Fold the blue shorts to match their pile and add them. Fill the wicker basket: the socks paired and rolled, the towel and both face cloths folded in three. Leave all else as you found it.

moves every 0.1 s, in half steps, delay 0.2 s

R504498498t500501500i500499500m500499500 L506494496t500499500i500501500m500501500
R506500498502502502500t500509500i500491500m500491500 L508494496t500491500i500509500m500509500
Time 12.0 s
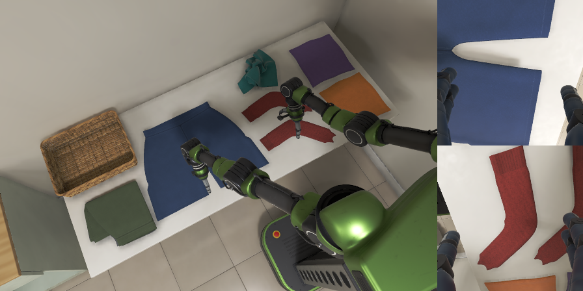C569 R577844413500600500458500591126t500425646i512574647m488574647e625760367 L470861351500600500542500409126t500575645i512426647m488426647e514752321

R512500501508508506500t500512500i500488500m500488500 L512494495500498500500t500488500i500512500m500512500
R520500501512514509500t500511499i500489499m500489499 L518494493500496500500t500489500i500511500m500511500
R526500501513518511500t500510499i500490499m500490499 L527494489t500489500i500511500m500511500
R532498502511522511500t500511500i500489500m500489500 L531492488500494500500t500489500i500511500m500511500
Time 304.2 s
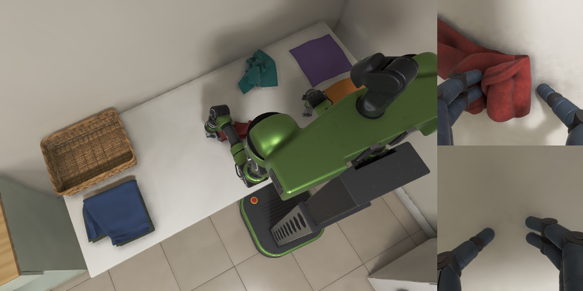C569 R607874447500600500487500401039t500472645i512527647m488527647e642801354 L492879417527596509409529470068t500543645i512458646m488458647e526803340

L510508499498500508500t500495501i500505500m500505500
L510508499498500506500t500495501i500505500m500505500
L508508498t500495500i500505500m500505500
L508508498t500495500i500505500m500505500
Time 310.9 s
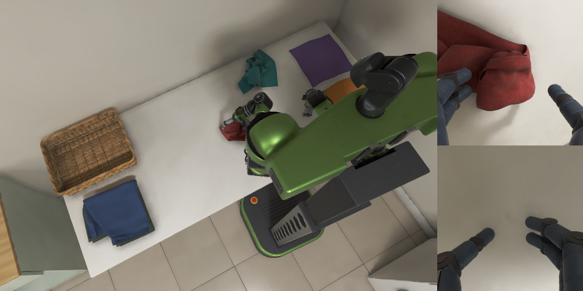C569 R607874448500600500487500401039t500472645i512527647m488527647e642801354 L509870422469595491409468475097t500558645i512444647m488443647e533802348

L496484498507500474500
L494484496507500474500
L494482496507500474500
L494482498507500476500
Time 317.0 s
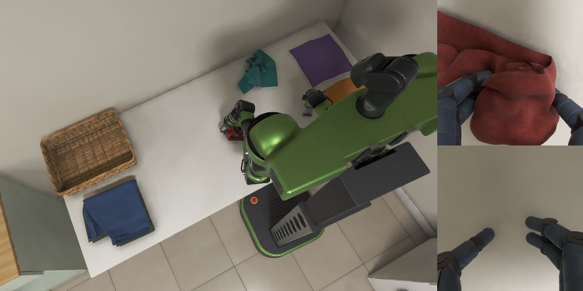C569 R607874447500600500487500401039t500472645i512527647m488527647e642801354 L509881421509600502403509479061t500550645i512471647m488474647e530803340

L506508498503500490500i500505500m500505500
L506508498t500498501i500505500m500505500
L506510498501500490500t500498501i500505500m500505500
L506510498501500490500i500506500m500505500
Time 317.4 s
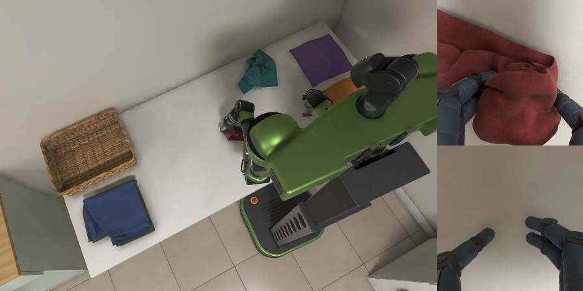C569 R607873447500600500487500401039t500472645i512527647m488527647e642801354 L510881421511599503403511479057t500553645i512477647m488480647e530803340

Lt500498501i500506500m500505500
L506512496503502490500i500506500m500506500
L504512496t500498501i500506500m500506500
Li500506500m500506500
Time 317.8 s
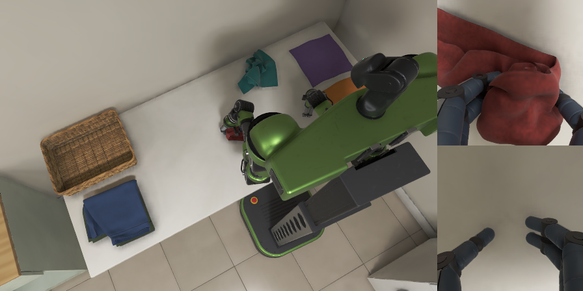C569 R607874447500600500487500401039t500472645i512527647m488527647e642801354 L510881422513599503403513478053t500555645i512483647m488485647e530803340

L502512498500500492500t500498501i500506500m500506500
Li500506500m500506500
Li500506499m500506499
Li500506499m500507499
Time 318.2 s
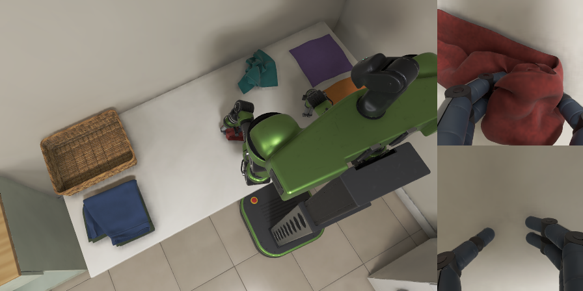C569 R607873447500600500487500401039t500472645i512527647m488527647e642801354 L511881421513599503403514479048t500555645i512490647m488491647e530803340

Li500506500
Li500505500
Lt500489501i500505498m500505498
Lt500475499i500513492m500514492
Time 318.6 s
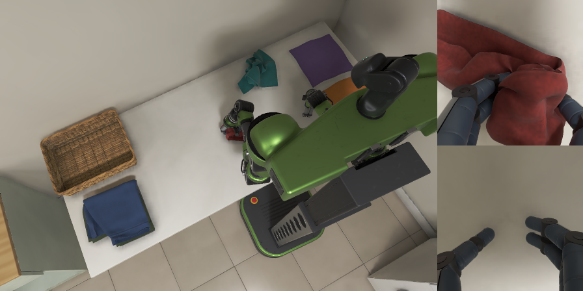C569 R607873447500600500487500401039t500472645i512527647m488527647e642801354 L511881422513599503403514479041t500556645i512496647m488498647e530803340

Lt500461495i500520487m500521487
Lt500462493i500520488m500520488
Lt500472492i500513493m500512493
Lt500474493
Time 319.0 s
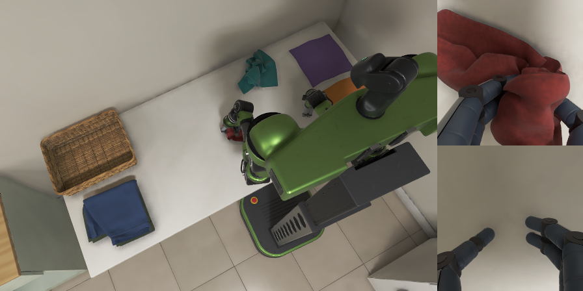C569 R607874447500600500487500401039t500472645i512527647m488527647e642802354 L510881422514599503403514479010t500537644i512509640m488510640e530803340

hold
Lt500474492
Lm500512492
L506506498498500506500
